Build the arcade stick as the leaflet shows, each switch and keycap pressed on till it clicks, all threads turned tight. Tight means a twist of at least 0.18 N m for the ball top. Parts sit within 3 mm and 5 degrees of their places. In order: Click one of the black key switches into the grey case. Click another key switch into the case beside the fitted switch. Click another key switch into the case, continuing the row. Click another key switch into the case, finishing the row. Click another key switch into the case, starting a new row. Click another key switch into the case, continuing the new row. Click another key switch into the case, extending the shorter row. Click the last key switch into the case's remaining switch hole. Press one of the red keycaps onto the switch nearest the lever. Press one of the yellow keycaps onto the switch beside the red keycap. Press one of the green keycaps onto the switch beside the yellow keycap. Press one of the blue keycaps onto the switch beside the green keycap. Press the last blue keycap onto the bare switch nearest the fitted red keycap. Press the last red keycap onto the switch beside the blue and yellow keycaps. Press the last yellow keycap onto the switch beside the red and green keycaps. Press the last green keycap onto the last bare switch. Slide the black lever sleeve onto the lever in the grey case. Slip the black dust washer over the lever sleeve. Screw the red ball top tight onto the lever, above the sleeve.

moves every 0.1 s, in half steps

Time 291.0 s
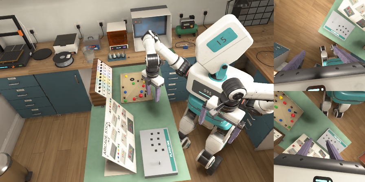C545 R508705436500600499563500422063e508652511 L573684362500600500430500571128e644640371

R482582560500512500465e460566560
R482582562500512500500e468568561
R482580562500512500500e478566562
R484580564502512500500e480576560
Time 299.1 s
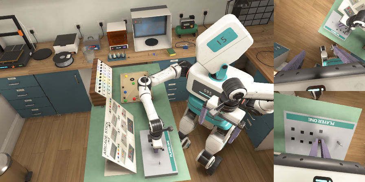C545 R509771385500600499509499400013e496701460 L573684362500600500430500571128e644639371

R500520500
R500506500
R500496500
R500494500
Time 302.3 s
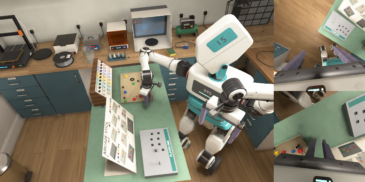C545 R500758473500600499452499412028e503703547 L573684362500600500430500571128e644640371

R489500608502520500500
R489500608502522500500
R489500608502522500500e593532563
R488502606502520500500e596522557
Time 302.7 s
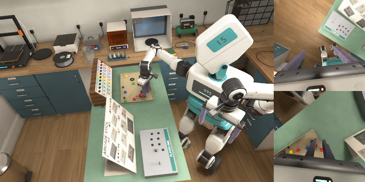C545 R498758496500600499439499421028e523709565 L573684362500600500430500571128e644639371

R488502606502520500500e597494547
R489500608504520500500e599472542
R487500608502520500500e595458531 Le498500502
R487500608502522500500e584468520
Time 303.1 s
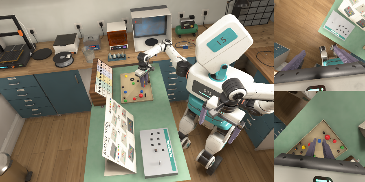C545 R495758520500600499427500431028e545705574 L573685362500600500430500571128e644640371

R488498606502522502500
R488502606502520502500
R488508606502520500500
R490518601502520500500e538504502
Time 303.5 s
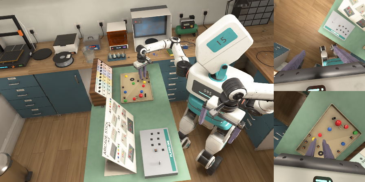C545 R493759543500600499417500444028e559703576 L573684362500600500430500571128e644640371

R491538593502518500500e528512501
R491552573502514500500
R494554543502508500500
R498544516
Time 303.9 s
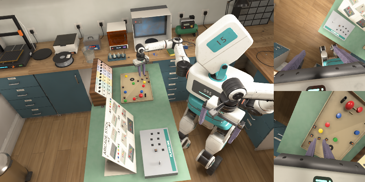C545 R491769559501600500412500453028e564705576 L573684362500600500430500571128e644640371

R500522504
R500504500500500502500
hold
hold
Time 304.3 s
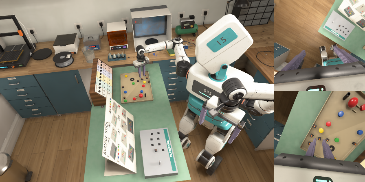C545 R491771560500600500412500453028e565706576 L573684362500600500430500571128e644639371

R500516498
R500534498
R500538498e500512500
R500532500e502512500
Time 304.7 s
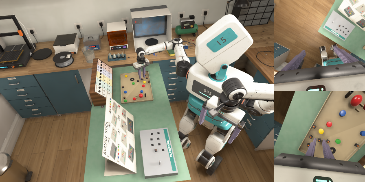C545 R491777559500600500412500453028e564707576 L573685362500600500430500571128e644640371

R500518500e502510500
hold
hold
R500500500500500500472
hold
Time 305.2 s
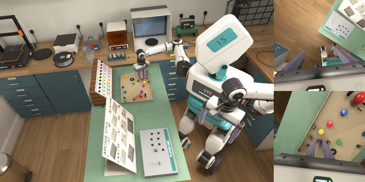C545 R491779559500600500412500453028e564708576 L573685362500600500430500571128e644639371

hold
hold
hold
hold
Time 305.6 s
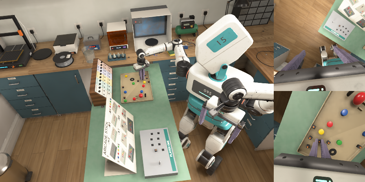C545 R491779559500600500412500453013e564708576 L573684362500600500430500571128e644639371

R500496498
R500478496
R501456488
R504444461500502500500
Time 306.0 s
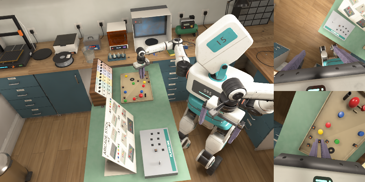C545 R491773557499600500412499453013e564706576 L573684362500600500430500571128e644639371

R505446433500504500500e480492500
R507462411500506498500e468498501
R508480401500508498500e458498498
R508492397498508500500e449498497
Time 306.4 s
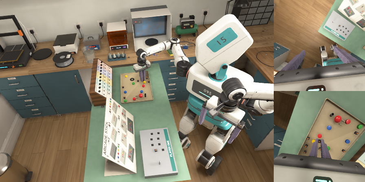C545 R493766537500600501409500458013e558705576 L573684362500600500430500571128e644639371

R508498395498508500500e443498494
R508500395498506500500e430498487
R508500395498506498500e422498484
R510500395498508498500e415496476
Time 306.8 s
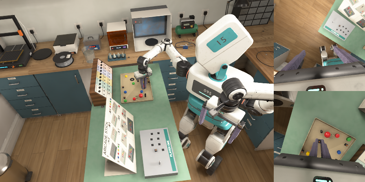C545 R495765514500600501407500463013e543704574 L573684362500600500430500571128e644639371

R510500395498508500500e408498467
R508500395498508500500e406502459
R508500395498508500500
R510500395498508500500
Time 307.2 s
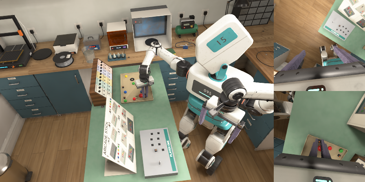C545 R497765491500600501405500468013e521704564 L573684362500600500430500571128e644639371

R510500395498508500500
R508500397498506500500
R508500397498506500500
R508500395498508500500
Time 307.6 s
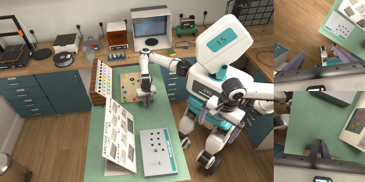C545 R499765468500600501404500473013e501705545 L573684362500600500430500571128e644639371

R508500395498508500500
R510500395498508500500e447500395
R510500397498508500500e459496393
R508500397498506500500e469498394
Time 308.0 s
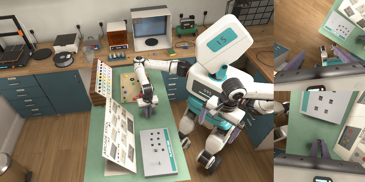C545 R501765444500600501402500479013e489705521 L573684362500600500430500571128e644639371

R508500395498506500500e478500396
R508500395498508500500
R508500395498508502500
R508500397498506502500
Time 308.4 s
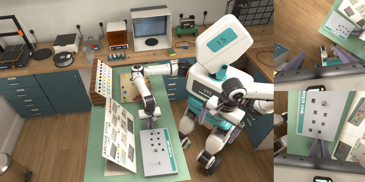C545 R503766421500600501401500485013e485705496 L573684362500600500430500571128e644639371

R508498397498506500500
R506498397498506500500
R506500401496506502500
R504508423496506502500
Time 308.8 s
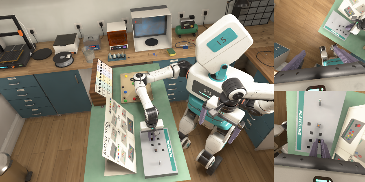C545 R505766399500600501401500490013e489705474 L573685362500600500430500571128e644639371

R503514449498504500500
R500510476
hold
hold
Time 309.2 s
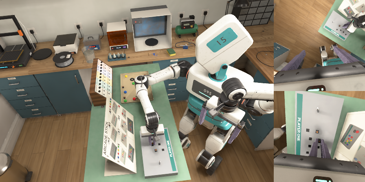C545 R505767395500600500400500491013e492706468 L573684362500600500430500571128e644639371

hold
R500508502
R500516502
R500518500
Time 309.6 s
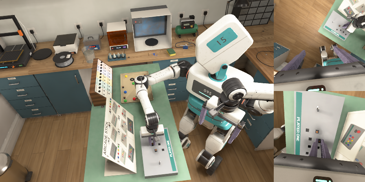C545 R505770395500600500400500491013e491707469 L573684362500600500430500571128e644639371

R500516500
R500510498
R500504496
R498506500
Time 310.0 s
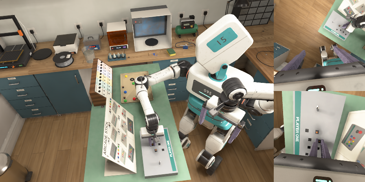C545 R505771395500600501400500491013e492708468 L573684362500600500430500571128e644639371

R496506502
R500508504
R504512504
R502518502
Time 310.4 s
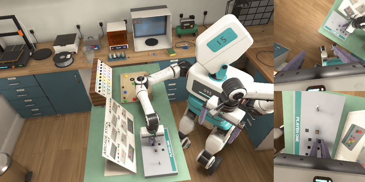C545 R505771395499600499400499491013e491708469 L573684362500600500430500571128e644639371

R500522500
R500512500
R500498500
R500496500
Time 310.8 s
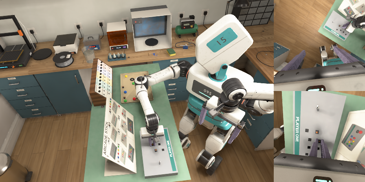C545 R505771395500600500400500491013e492708469 L573685362500600500430500571128e644640371

hold
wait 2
R500496500500500500510
hold
hold
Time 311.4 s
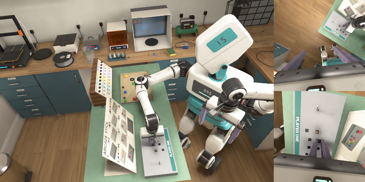C545 R505771395500600500400500491023e491708469 L573684362500600500430500571128e644639371

hold
R500498502
R499480508
R498460518500502500505
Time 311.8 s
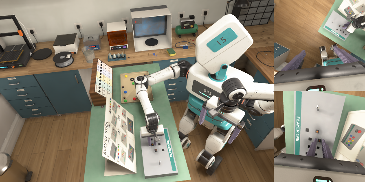C545 R505769396500600500400500491023e491707469 L573685362500600500430500571128e644639371

R493454547
R487458576500502500500
R487472594
R486486602502502500500
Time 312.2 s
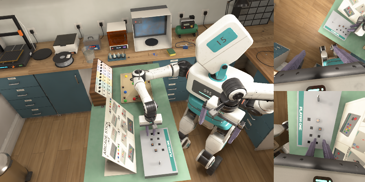C545 R502760410499600499400499493028e487703483 L573684362500600500430500571128e644639371

R486494604502504500500e488496602
R486500604e495496607
R484502606502504498500
R484502606
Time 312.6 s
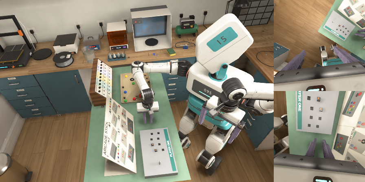C545 R499759433499600499400499495028e486703507 L573684362500600500430500571128e644639371

R486502604502502498500
R486502604502504500500
R486500604
R486500604502502500500
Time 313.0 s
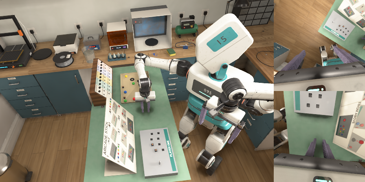C545 R496759456499600499400499498028e492704531 L573685362500600500430500571128e644639371

R484500604502502498500
R484500604502504498500
R486500604502504500500e571504587
R486500604e574506579
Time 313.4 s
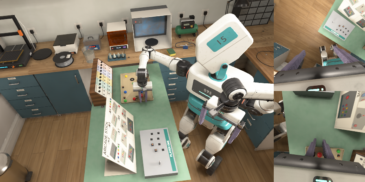C545 R493759479500600499400500500028e507704552 L573685362500600500430500571128e644639371

R484500602502502500500e580504573
R484500602502504500500e581504564
R486500604502504500500e584506554
R486500604502504500500e581504544
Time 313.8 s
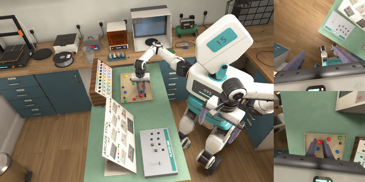C545 R489759502500600499400500502028e526705567 L573684362500600500430500571128e644640371

R484500604e576502537
R484500604502502500500e571504527
R486502604502504500500
R486502602e560484516
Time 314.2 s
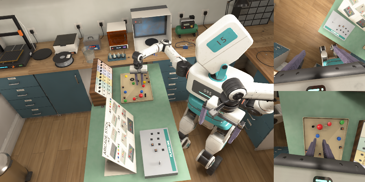C545 R486759525500600499400500504028e542706573 L573684362500600500430500571128e644640371

R484504602502502502500e551478511
R484510602502504502500e543486508
R485528594e535502507
R488544582502502500500e522506504
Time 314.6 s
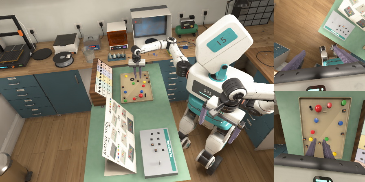C545 R483763547500600500400500507028e552703576 L573684362500600500430500571128e644639371

R493550553e514506503
R496544524e506508501
R499526506e506504501
hold
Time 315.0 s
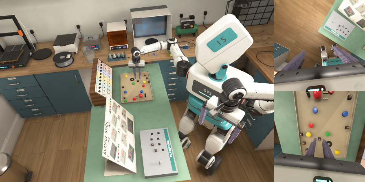C545 R482771554500600500400500507028e554705576 L573685362500600500430500571128e644639371

R500500500
hold
R498502500
R500516498
R500530500
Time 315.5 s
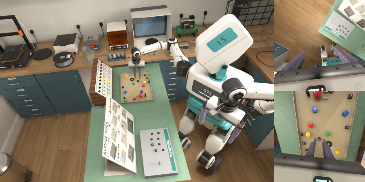C545 R482772554500600500400500507028e554704576 L573684362500600500430500571128e644639371

R500536500
R500532500
R500518500
R500506500
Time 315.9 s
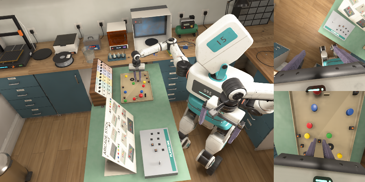C545 R482779554500600501400500507028e553705576 L573684362500600500430500571128e644639371

hold
R500500500498502500472
hold
R500500500500500500500
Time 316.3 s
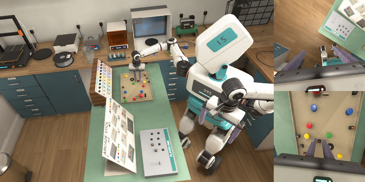C545 R482780554500600500400500508026e554705576 L573684362500600500430500571128e644639371

hold
hold
hold
R500496500
R502478498e504502502
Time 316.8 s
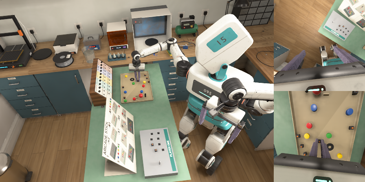C545 R482779554500600500400500508013e553705576 L573684362500600500430500571128e644639371

R503458490e502502502
R506446463500498500500
R510444435
R511460412500498498500
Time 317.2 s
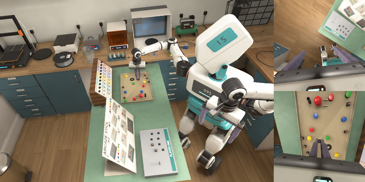C545 R483768546499600500400499507013e553704576 L573684362500600500430500571128e644639371

R514480402500498498500e461500494
R516492398500496500500e455504490
R514498398498496500500e451502489
R514500396e440502484
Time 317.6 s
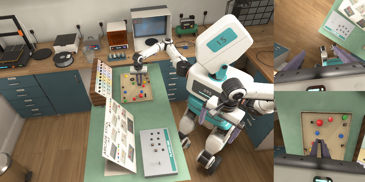C545 R486765524499600501400499504013e543704574 L573684362500600500430500571128e644639371

R514500396498496498500
R516500398
R516500398498496500500
R516500396
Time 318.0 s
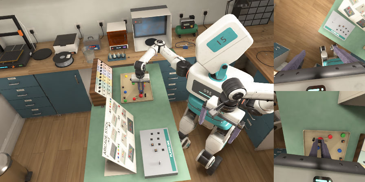C545 R490765502500600501400500502013e526703567 L573684362500600500430500571128e644639371

R514500396498496500500
R514500398
R516500398498498500500
R516500398498496500500
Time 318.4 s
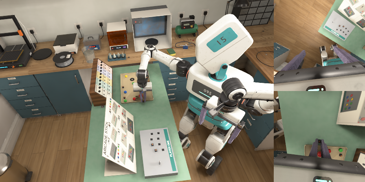C545 R492765482500600501400500500013e507704552 L573684362500600500430500571128e644639371

R514500398
R514500398500498500500
R514500398498496500500e444502401
R514500396498496500500e454496400
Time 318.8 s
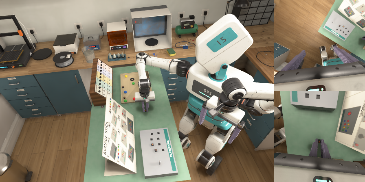C545 R496766456500600501400500497013e492706531 L573685362500600500430500571128e644639371

R514500396498496500500
R516500398
R516500398498498500500
R514500398498496500500
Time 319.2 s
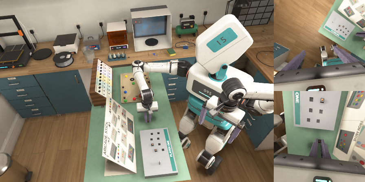C545 R500765433500600501400500495013e486706506 L573684362500600500430500571128e644639371

R514500398
R514500400498496500500
R515502404
R511508427
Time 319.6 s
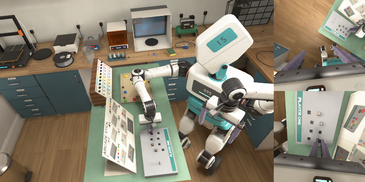C545 R503766411501600501400501492013e487706484 L573684362500600500430500571128e644639371

R505514451498498502500
R502510478
R499504494
hold
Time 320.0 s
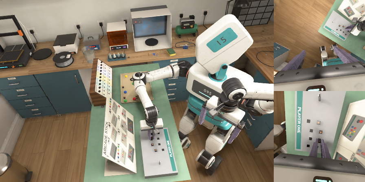C545 R504768405500600500400500491013e488707478 L573684362500600500430500571128e644639371

hold
R500506500
R500514500
R498518500
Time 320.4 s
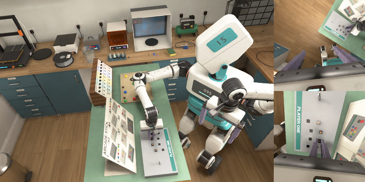C545 R504769405500600500400500491013e488708478 L573684362500600500430500571128e644639371

R498514500
R500510498
R500506496
R498504498
